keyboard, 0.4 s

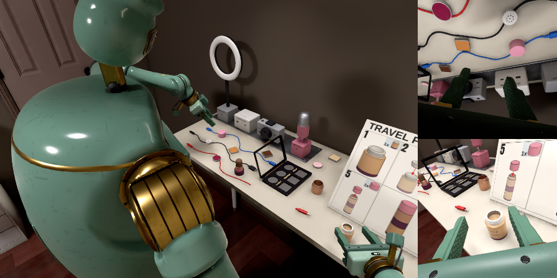R 321 628 447, 1 28 96, 100 0 -1, 60. L -41 562 986, 53 84 13, -13 -7 99, 50. Base. Camera 704, -5 56 83, 100 9 0

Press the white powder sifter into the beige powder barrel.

L> a25 f49 w20 k10 q21 j16
